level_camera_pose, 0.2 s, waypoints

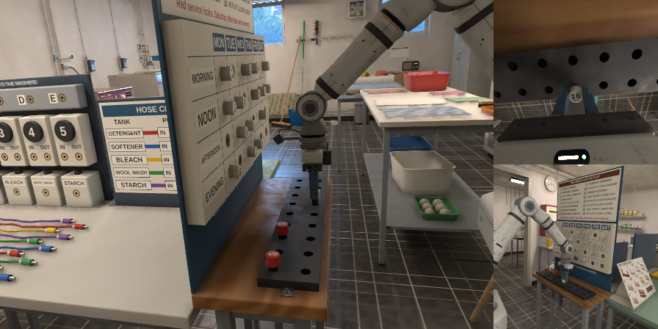R 153 345 871, 1 100 -1, 24 1 97, 25. Camera 1249, -2 28 96, 100 7 0
R538586468501600499524501597025

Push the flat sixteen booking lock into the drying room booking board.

R539579468494600502524499597000
